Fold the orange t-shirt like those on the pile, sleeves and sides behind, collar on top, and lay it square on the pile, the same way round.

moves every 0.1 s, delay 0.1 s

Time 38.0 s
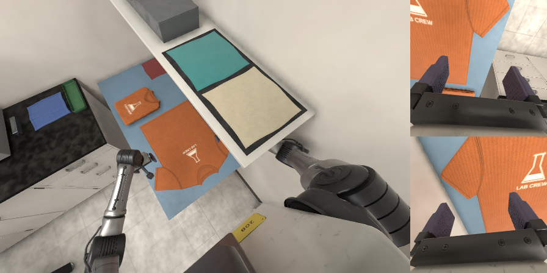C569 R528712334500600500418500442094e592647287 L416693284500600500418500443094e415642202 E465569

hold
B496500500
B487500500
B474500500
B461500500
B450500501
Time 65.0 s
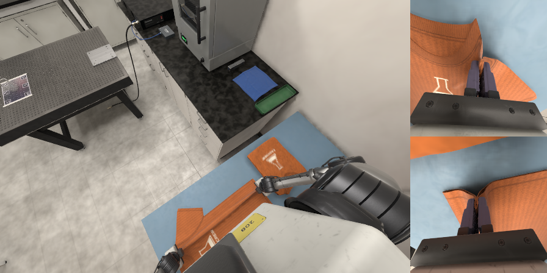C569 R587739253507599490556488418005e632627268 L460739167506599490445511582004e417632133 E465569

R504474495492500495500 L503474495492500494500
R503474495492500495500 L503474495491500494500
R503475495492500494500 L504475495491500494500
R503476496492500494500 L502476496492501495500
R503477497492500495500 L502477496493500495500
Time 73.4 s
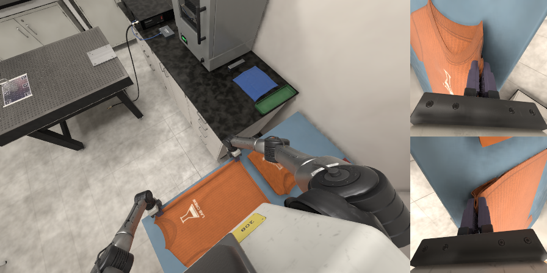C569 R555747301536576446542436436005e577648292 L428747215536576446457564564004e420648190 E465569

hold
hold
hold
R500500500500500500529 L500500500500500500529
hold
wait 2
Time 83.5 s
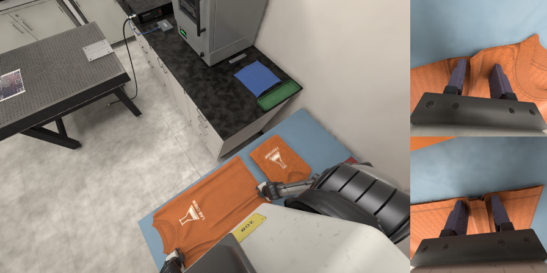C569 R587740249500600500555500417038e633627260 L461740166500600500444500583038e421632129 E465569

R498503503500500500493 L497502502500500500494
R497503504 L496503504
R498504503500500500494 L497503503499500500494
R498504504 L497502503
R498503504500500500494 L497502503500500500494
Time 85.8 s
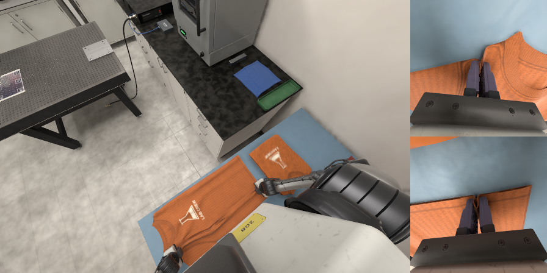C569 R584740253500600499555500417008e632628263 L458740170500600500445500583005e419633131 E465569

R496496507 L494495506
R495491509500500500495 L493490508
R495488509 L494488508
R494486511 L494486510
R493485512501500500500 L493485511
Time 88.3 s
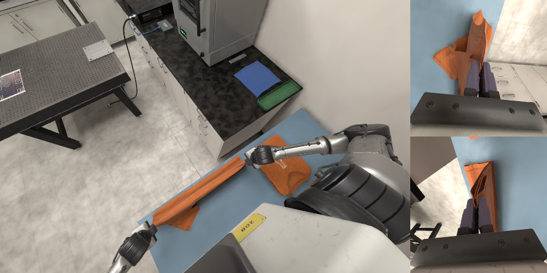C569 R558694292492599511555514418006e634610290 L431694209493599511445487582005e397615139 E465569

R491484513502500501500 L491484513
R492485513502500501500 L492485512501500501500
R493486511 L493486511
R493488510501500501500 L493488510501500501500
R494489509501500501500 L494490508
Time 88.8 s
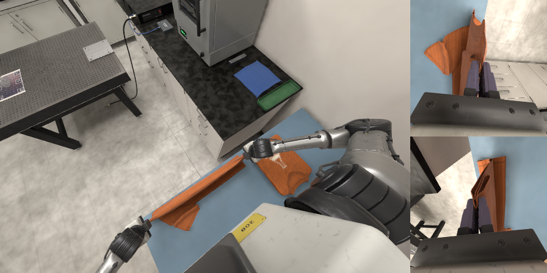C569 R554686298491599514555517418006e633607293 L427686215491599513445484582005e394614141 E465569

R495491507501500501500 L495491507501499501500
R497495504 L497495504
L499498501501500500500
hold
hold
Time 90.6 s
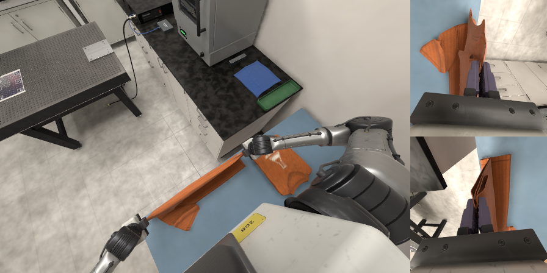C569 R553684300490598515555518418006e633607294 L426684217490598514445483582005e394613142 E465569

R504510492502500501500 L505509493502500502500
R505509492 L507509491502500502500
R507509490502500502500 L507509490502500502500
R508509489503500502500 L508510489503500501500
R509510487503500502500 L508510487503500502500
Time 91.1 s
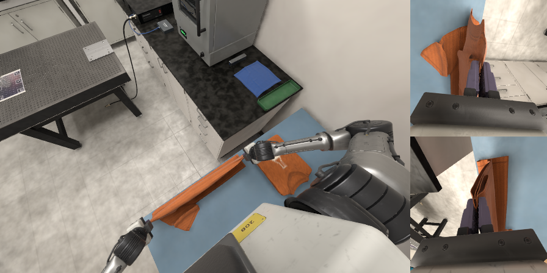C569 R556689295488598518554522419006e635608291 L429689212488598518446478581005e396614138 E465569

R509511486503500502500 L508510486503500502500
R509512486503500502500 L509512486503500502500
R509513487503501502500 L509513486503500502500
R509514487504500502500 L509514486503500502500
R510515486504500502500 L509515487504500503500
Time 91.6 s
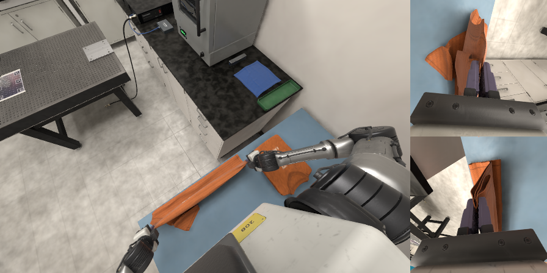C569 R561696288484596524553529420005e637609285 L434696205484596523446472580005e400615134 E465569

R510516485504500503500 L510516486504500503500
R510516486504500503500 L510516485504500503500
R509517486504500502500 L510516486504500502500
R509517486504500502500 L509517486504500502500
R510518485504500503500 L509518486504500503500
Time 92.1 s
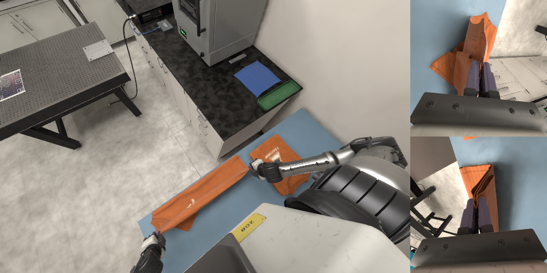C569 R566705281480593530552536423005e639612276 L439705197480593530448464577005e405618129 E465569

R510518485504500503500 L510518486504500503500
R510518486504500503500 L510518485504500503500
R510518487504500503500 L509518485504500503500e511507495
R510518486504500502500 L509518485503500503500
R510517486504500502500 L510518486503500502500
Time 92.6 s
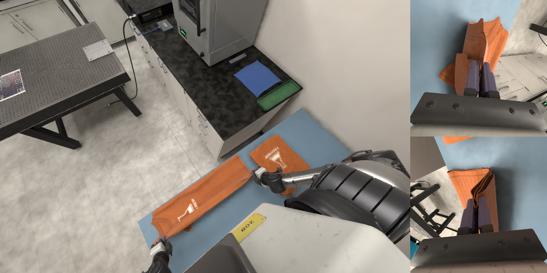C569 R571714273476590537550544425005e640616266 L444714190475590536450456575005e412622126 E465569

R509516486504500503500 L510517485504500502500
R509516485504500503500 L509516485505500503500
R509516486505500503500 L509516486505500504500
R509516487505500503500 L509516487504500503500
R509515487505500503500 L509515487504500503500
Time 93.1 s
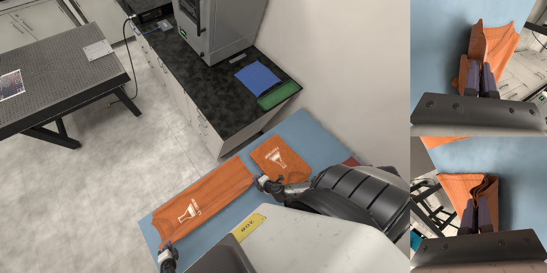C569 R576723266471585544548552429005e640620253 L449723182471585543453448571005e420626122 E465569

R509514487504500503500 L508514487504500503500
R509513487504500503500 L508513487504500503500
R508512487504500503500 L508512488504500503500
R508511488504501502500 L508511488504500502500
R508510489503501502500 L508510489503500502500
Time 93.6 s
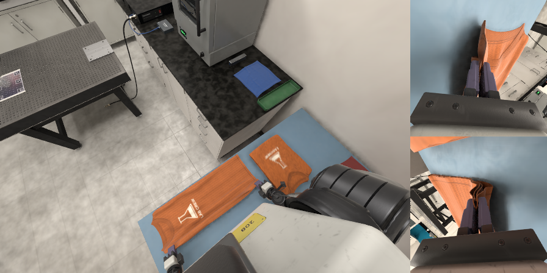C569 R580730259467580550545560433005e638623243 L453730176467581549455441567005e428630120 E465569

R507509490503500502500 L508510490503500502500
R507508490503500502500 L507509490503500502500
R506508491503500502500 L506507490503500502500
R505507492 L505506492
L503504496501500501500
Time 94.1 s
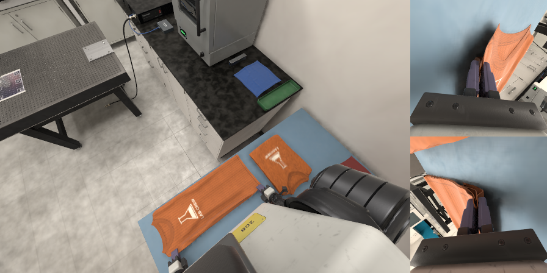C569 R584734254465577553543564436005e636626238 L457734171465577553457436564005e433632120 E465569

R501501499501500500500
hold
hold
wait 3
R500500500500500500529 L500499500500500500529
hold
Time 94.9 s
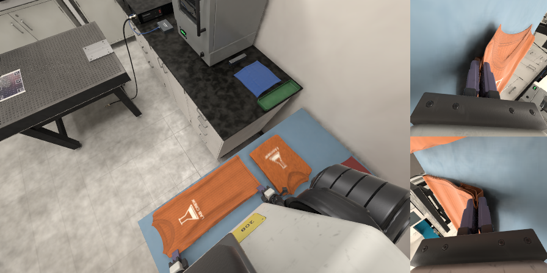C569 R584735254465577554543564436005e636626238 L457734171464577553458436564005e434632120 E465569

L500500499
hold
hold
hold
hold
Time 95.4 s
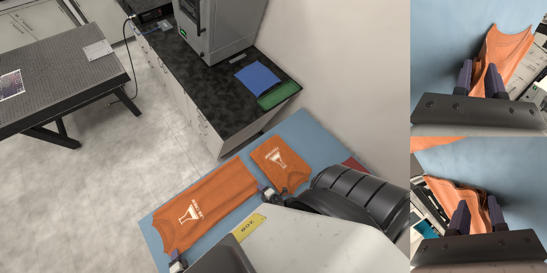C569 R584735254465577554543564436034e636626238 L457734170464577553458436564034e434632120 E465569

hold
hold
R502496496 L502497497
R505492492499500500500 L505493493
R508488488498500499500 L508488488499500499500
R509486487498500499500 L510485486498500499500
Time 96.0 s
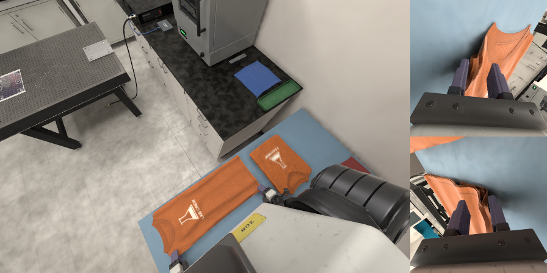C569 R586732251465577553543563436034e638623238 L459732168465577553457437564034e433630118 E465569

R507484489496500498500 L508484489496500498500
R505484493494500496500 L505484493494499496500
R503484497491500494500 L502485497491499493500
R501485499488500492500 L500485498488500492500e479487501
R500486499487500491500 L500486500487500491500
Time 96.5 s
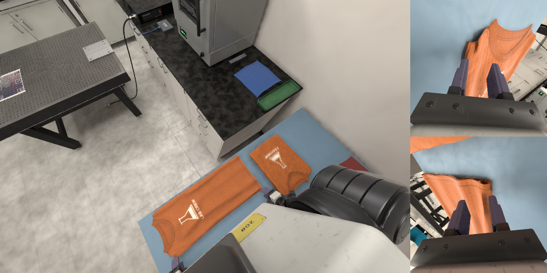C569 R588723248472587542548550428034e644615241 L462723164472587541452450572034e427624115 E465569

R499487500487500491500 L500487501487500491500
R500489501487500492500 L500489501488500491500
R499490502488500493500 L499490501489500492500
R499492502490500494500 L498492503491500494500
R498494502492500494500 L498494502492500495500
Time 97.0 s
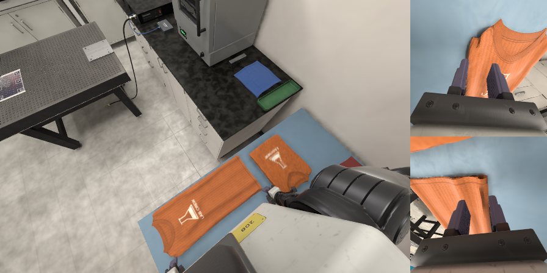C569 R588718248485596522553527420034e645611255 L461718164485596522446473580034e418620118 E465569

R499497501495500496500 L499496501495500496500
hold
hold
hold
hold
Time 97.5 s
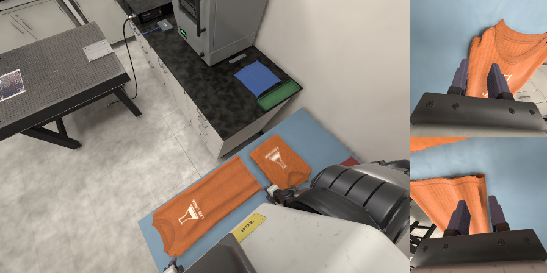C569 R587717248488598518554521419034e645611259 L461717165488598518445479581034e416619119 E465569

hold
E496497
E478484
E447461
E412436
E383414
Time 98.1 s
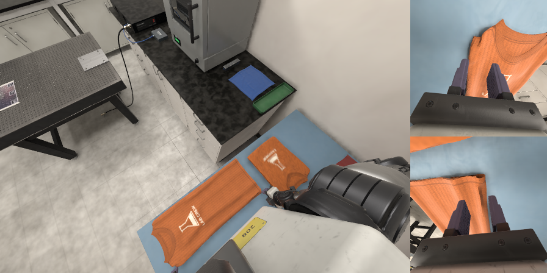C564 R585718257486598516563521426034e641612274 L470718159486598516436479574034e431620108 E458564

E368403
E368403
E384415
E415438
hold
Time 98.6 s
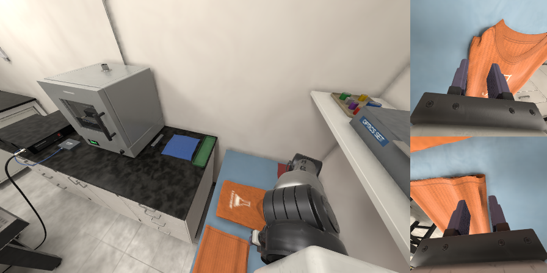C536 R555726300479598505595521479034e589621347 L521726152479598505404479520034e521629088 E421537

hold
hold
hold
hold
hold
hold
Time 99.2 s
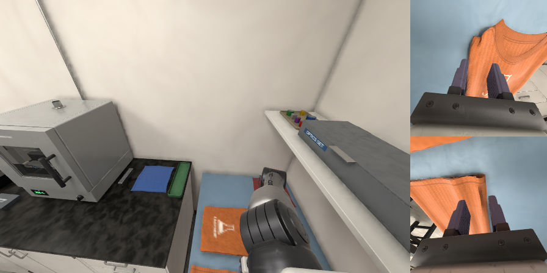C531 R546728305479598502597521490034e575623356 L530728155479598502403479509034e537630091 E414532

hold
L498501500
L495502501499500500500
L490503501
L486505502499499500500e491506502
L482506502499499499500e488508503
L478507503498499499500e486509504
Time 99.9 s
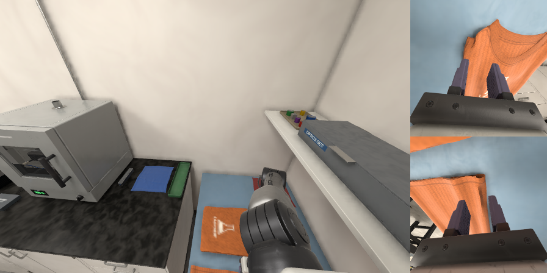C531 R546728305479598502597521490034e575623356 L524730155479598501403479508034e534633092 E414532

L474507503498498499500e484509505
L469508504498498500500e482510506
L465508504498498499500e479511507
L461506506498498499500e476511507
L457505507498498499500e472510508
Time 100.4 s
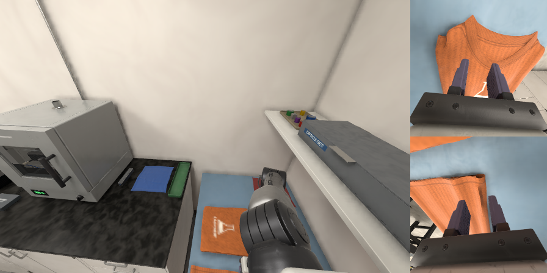C531 R546728305479598502597521490034e575623356 L508734158481598496402481506034e524638095 E414532

L454503508498499499500e469509509
L451501509498499498500e467508510
L449498510499499498500e465506510
L447494511499499498500e463504511
L444490513499499497500e460502512
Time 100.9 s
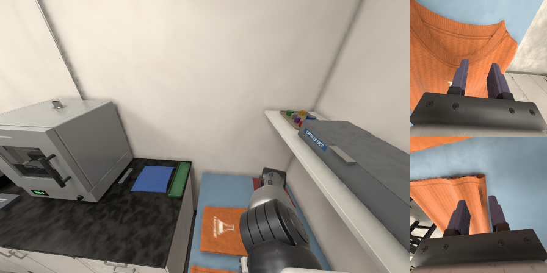C531 R546728305479598502597521490034e575623356 L482734163484598493401484504034e506642101 E414532

L443487514e458499512
L443483515500500497500e457495512
L444479515500500497500e457492513
L444474515500501497500e457488513
L445471516501501497500e458485513
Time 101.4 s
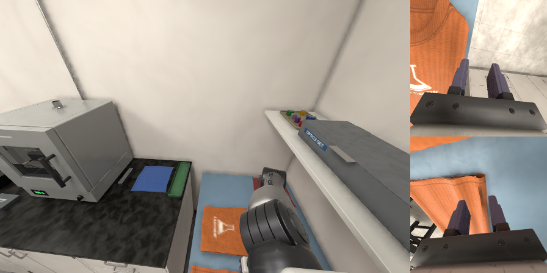C531 R546728305479598502597521490034e575623356 L452724171489599493401489505034e484639107 E414532

L447467516501501497500e459482513
L450464516501502497500e460479513
L453461516501502497500e462477512
L456459516501502497500e465475512
L460458515501503498500e468473511
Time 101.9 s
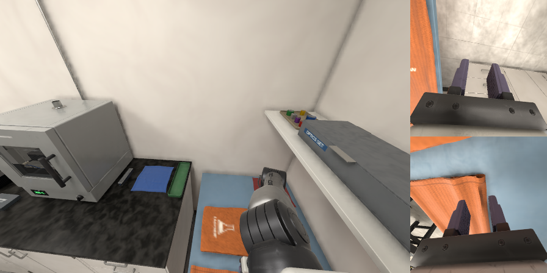C531 R546728305479598502597521490034e575623356 L426705179494600495400495507034e463628114 E414532

L464458514502503498500e471472511
L468459513502503498500e474472510
L472459513501503498500e477473510
L476461512501502498500e479474510
L479464510501502498500e483475508
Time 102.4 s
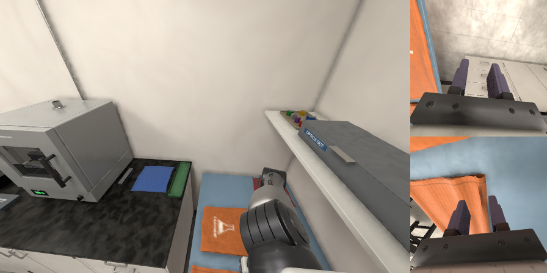C531 R546728306479598502597521490034e575623356 L410683186497600497401498512034e450613119 E414532

L482467509502502498500e485476507
L486470508501502499500e488479506
L489475506501502499500e491484505
L491479505e493486504
L493485504501501499500e495490503
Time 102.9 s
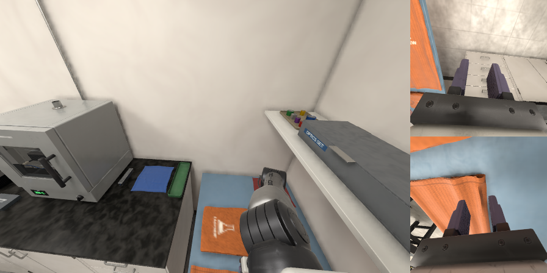C531 R546728305479598502597521490034e575623356 L403669190500600500401500516034e444603122 E414532

L496490503e496493503
L499495502
hold
L500500500
hold
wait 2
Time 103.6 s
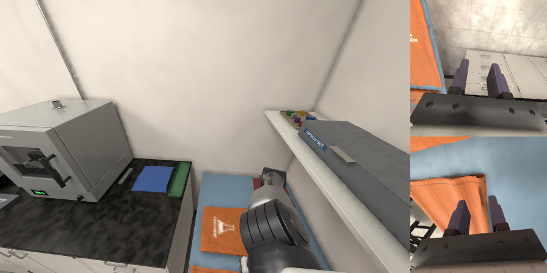C531 R546728305479598502597521490034e575623356 L402666191500600500401500516034e443601123 E414532

R499500499
R497502498499501500500
R494503497
R492505496499502499500e494507499
R490506494499503499500e493510498
R486507493499504500500e492512496
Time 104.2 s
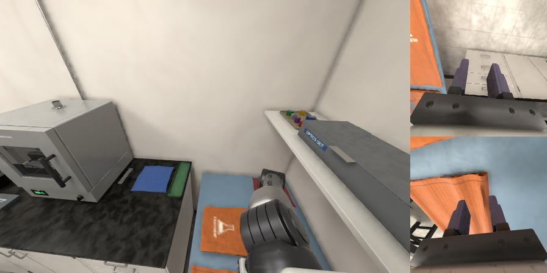C531 R543730304480598501597520487034e573626355 L402666191500600500401500516034e444601123 E414532

R484508491499504500500e492514495
R482509489498505499500e490516494
R479510487497505499500e488518493
R476510486497505499500e485519493
R472510484497505499500e482520492
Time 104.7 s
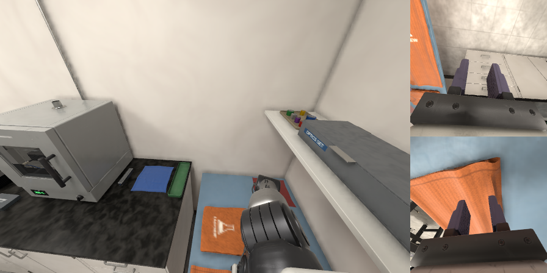C531 R532735298481598499596519478034e567634352 L402666191500600500401500516034e443601123 E414532

R469510481497505498500e479521491
R467509479496505498500e476522490
R464508477495505498500e473522490
R461506476495504498500e470521490
R458504475495504498500e466521489
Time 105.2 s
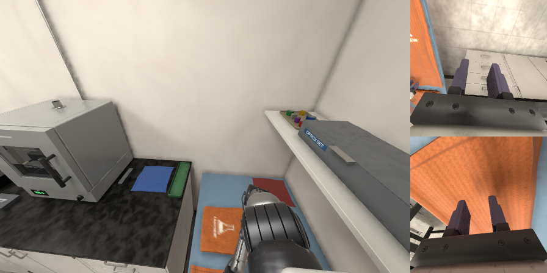C531 R514740287484598494594513468034e554646347 L402666191500600500401500516034e443601123 E414532

R456502473495503498500e463520488
R454499472495502498500e460518487
R453496470495502497500e456515487
R451493470495501497500e453513486
R450490470495500498500e451509486
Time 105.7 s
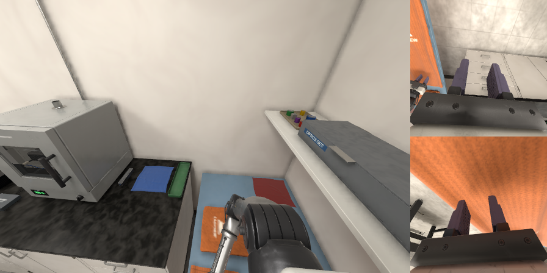C531 R490739272488598486593506463034e532655340 L402666191500600500401500516034e444601123 E414532

R450487470496499498500e449506486
R451484471497498497500e447502485
R451480471497498497500e446498485
R451477472497497498500e445493485
R453474474498496498500e446489485
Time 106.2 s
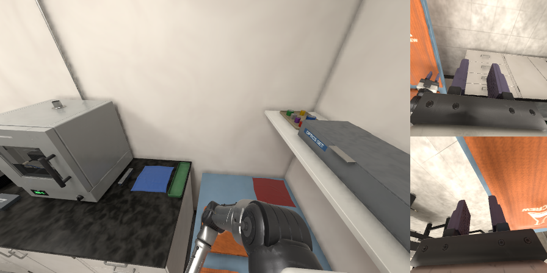C531 R464730257492598479594500466034e505655333 L402666191500600500401500516034e444601123 E414532

R455471476499496498500e447484485
R457469477500496498500e448480484
R459468479501496498500e449477484
R461466481501496498500e452474484
R463465484502496498500e455471485
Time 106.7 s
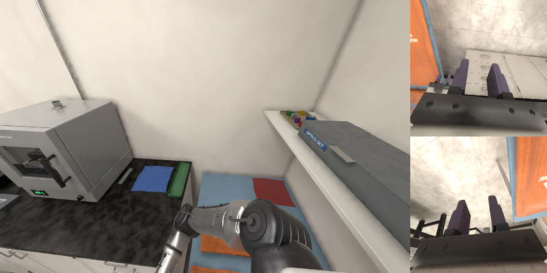C531 R442714245497598479596497473034e478644325 L402666191500600500401500516034e444601123 E414532

R465464486503495499500e458468485
R468464487504496499500e461467485
R471464488504496499500e464465485
R473465491504497499500e468465486
R476465493504497500500e472465487
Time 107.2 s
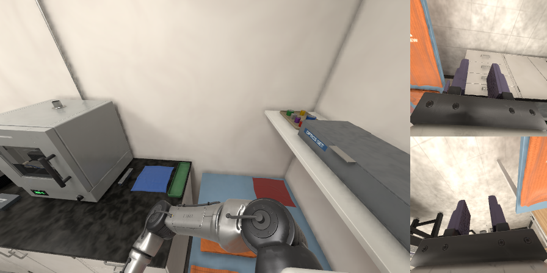C531 R425695239500599486598497480034e458627317 L402666191500600500401500516034e444601123 E414532

R478466493504498500500e476465488
R480468494505498500500e479466487
R482470495505498500500e482468488
R485472497504499500500e485471490
R487474498504499500500e487472491 L500500500
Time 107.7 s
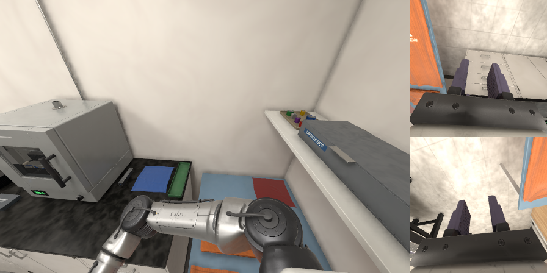C531 R415678236500600493598498483034e447610311 L402666191500600500401500516034e444601123 E414532

R488476498503499500500e489474491
R490480498503500500500e491477491
R492483499503500500500e493481492
R494486499e495484495
R495489499502500500500
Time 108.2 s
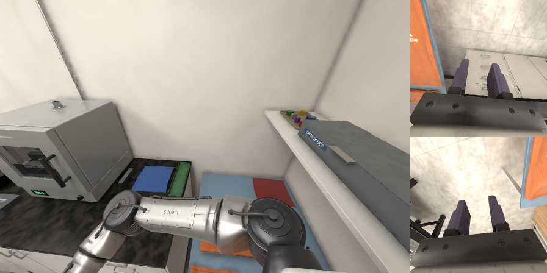C531 R410668235500600498599499483034e443598307 L402666191500600500401500516034e444601123 E414532

R496492500
R499496500
hold
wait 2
E502500
E516504
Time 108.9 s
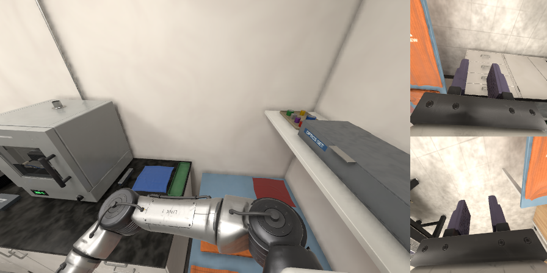C531 R409666235500600500599500483034e442596306 L402666191500600500401500516034e443601123 E414532

E542512
E575522
E608532
E633540
E651545
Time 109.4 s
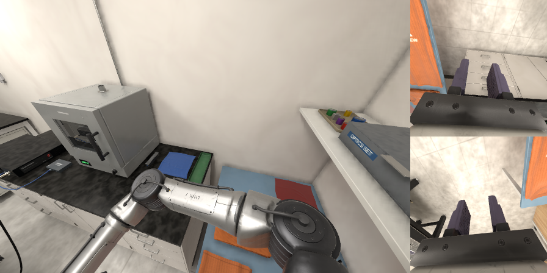C537 R416664264500600500588500453034e470594321 L395664224500600500412500547034e413599146 E433537

E658547
E654545
E639541
E616534
E585525
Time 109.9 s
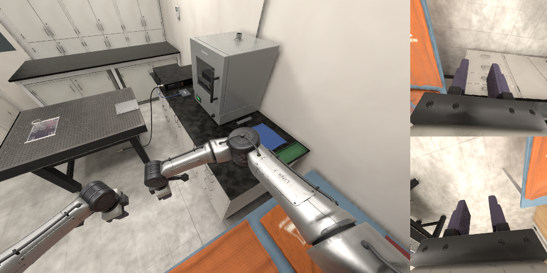C550 R464659314500600500529500404034e543590316 L421659301500600500471500596034e379595234 E478550

E550515
hold
hold
hold
hold
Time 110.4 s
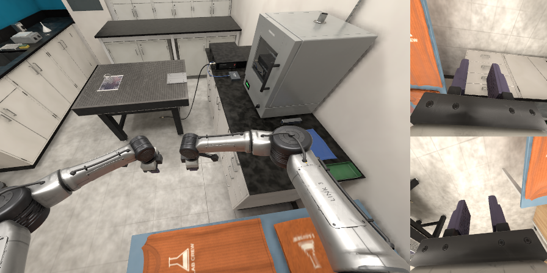C554 R484658320500600500506500400034e561589304 L439658318500600500494500600034e382594262 E491554

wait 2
B500501500
B500505500
B501512500
B501521500
B500531500
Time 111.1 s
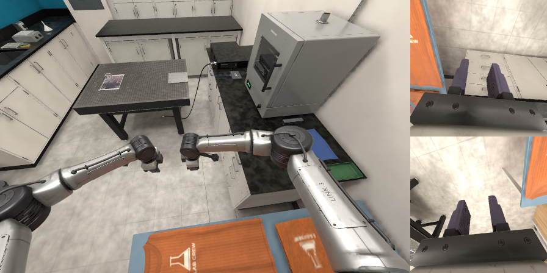C554 R484658321500600500506500400034e561589304 L439658318500600500494500600034e382594262 E491554

B500539499
B501546499
R499499501 B502552499
B501558500
B501562500
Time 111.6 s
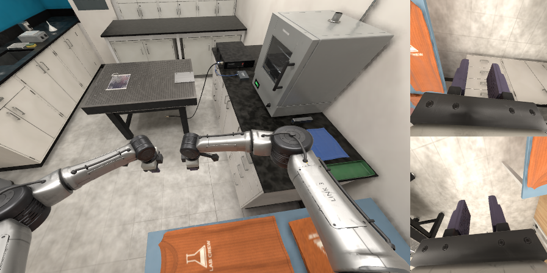C554 R484658321500600500506500400034e561589304 L439658318500600500494500600034e382594262 E491554

B501566499
B501570499
B501573499
B502573499
B502573499
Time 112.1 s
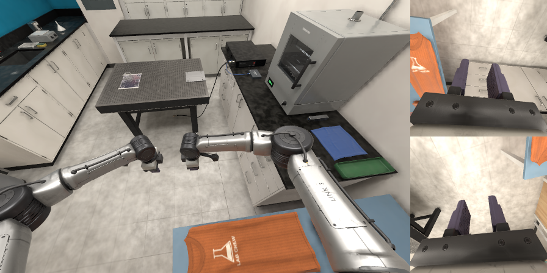C554 R484658320500600500506500400034e561589304 L439658318500600500494500600034e382593262 E491554

B501572499
B500570499
B501566500
B501562500
B501557499
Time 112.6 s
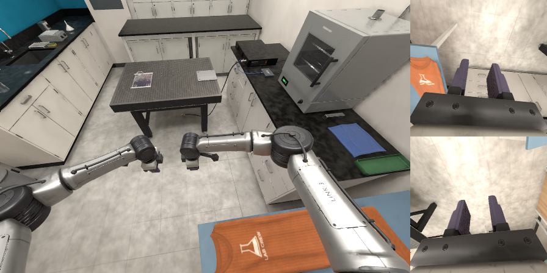C554 R484658321500600500506500400034e561589304 L439658318500600500494500600034e382594262 E491554

B501552499
B500545499
B500538500
B501530500
B500521500
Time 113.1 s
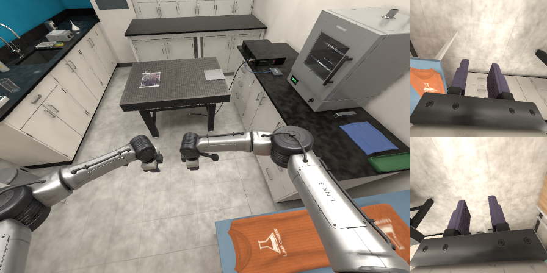C554 R484658320500600500506500400034e561589304 L439658318500600500494500600034e382594262 E491554

B500512500
hold
hold
hold
hold
